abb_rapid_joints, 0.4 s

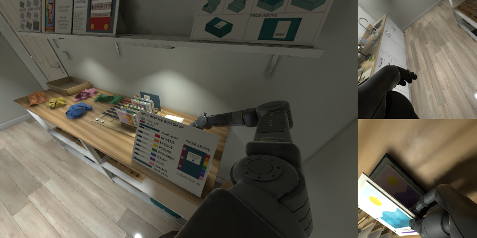R joints 57 81 -90 92 129 -15 124, 492 -439 71, 88 46 -9, -7 -6 -100, 0, tips 16 39 124, 24 55 126, 7 55 125, -10 43 56, -22 42 51. L joints 101 94 -61 141 83 -106 70, 277 380 343, 0 0 -100, -87 -50 0, 96, tips 15 12 123, 21 -106 124, 4 -106 125, -13 -107 122, -28 -104 102. Torso joints 375. Base. Head -43 39. Camera 53 -59 619, 57 -53 -62, -68 -73 0
T_ROB_R: MoveAbsJ [57.2,81.2,-90.4,91.6,129.0,-14.8,124.2], vmax, fine, tool0;
T_ROB_R: g_MoveTo 0.1;
T_ROB_R: Set_thumb [15.9,39.5,124.3];
T_ROB_R: Set_index [23.8,54.7,126.1];
T_ROB_R: Set_middle [6.8,54.5,125.1];
T_ROB_R: Set_ring [-10.4,42.8,56.1];
T_ROB_R: Set_little [-22.1,42.1,50.8];
T_ROB_L: MoveAbsJ [100.5,93.7,-61.2,140.8,83.4,-105.6,70.5], vmax, fine, tool0;
T_ROB_L: g_MoveTo 96.0;
T_ROB_L: Set_thumb [15.1,12.0,123.1];
T_ROB_L: Set_index [21.1,-105.7,124.2];
T_ROB_L: Set_middle [4.0,-106.2,125.3];
T_ROB_L: Set_ring [-12.5,-106.9,121.5];
T_ROB_L: Set_little [-28.1,-104.4,102.2];
Set_torso [374.8];
Set_base [0.0,0.0,0.0];
Set_head [-43.2,38.5];

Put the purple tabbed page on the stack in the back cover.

T_ROB_R: MoveAbsJ [55.7,81.4,-89.6,91.5,131.0,-14.4,121.8], vmax, fine, tool0;
T_ROB_R: g_MoveTo 0.0;
T_ROB_R: Set_thumb [18.4,59.6,116.3];
T_ROB_R: Set_index [21.1,43.0,121.6];
T_ROB_R: Set_middle [5.5,46.9,120.5];
T_ROB_R: Set_ring [-10.6,43.1,56.0];
T_ROB_R: Set_little [-21.4,41.3,51.5];
Set_base [0.1,0.0,0.0];
Set_head [-43.0,38.5];
